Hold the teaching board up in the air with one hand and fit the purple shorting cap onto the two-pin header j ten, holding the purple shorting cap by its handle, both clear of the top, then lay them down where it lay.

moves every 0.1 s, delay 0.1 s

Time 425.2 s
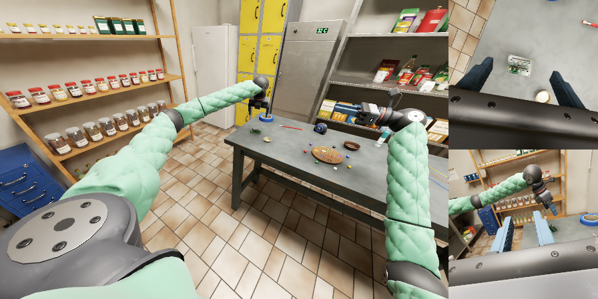C536 R612557400417496556556499583034e624633274 L553600477512594533593501463095e436572400

hold
hold
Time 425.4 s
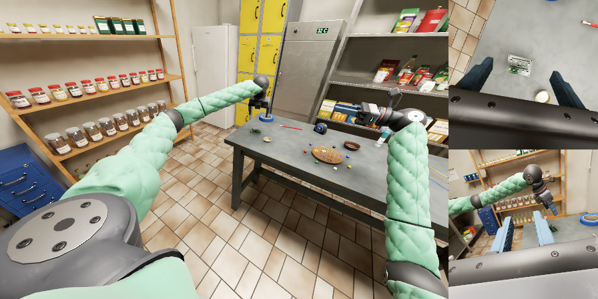C536 R612557400417496556556499583034e624633274 L553600477512594533593501463095e436572400

hold
hold
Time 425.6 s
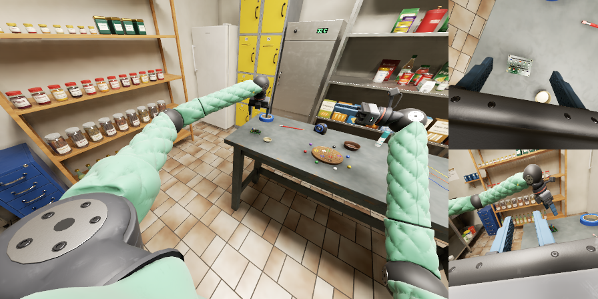C536 R612557400417496556556499583034e624633274 L553600477512594533593501463095e436572400

hold
hold
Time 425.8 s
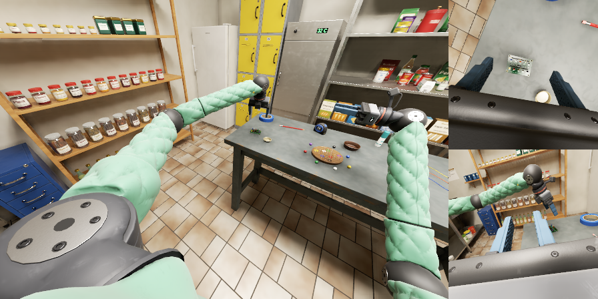C536 R612557400417496556556499583034e624633274 L553600477512594533593501463095e436572400

hold
hold
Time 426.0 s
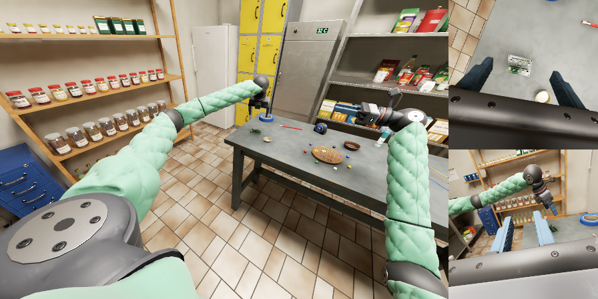C536 R612557400417496556556499583034e624633274 L553600477512594533593501463095e436572400

done
